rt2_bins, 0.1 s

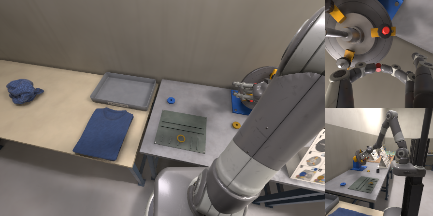R 565 -330 1137, 85 -15 -51, 0 96 -29, 10, tips 0 -19 157, 30 97 176, 0 15 159, -30 95 176. Base. Head 0 54. Camera 13 157 1694, 59 0 -81, 0 -100 0

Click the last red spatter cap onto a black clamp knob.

0 124 111 136 139 115 119 255 128 128 128 128 128 128 128 128 128 128 128 128 128 128 128 128 128
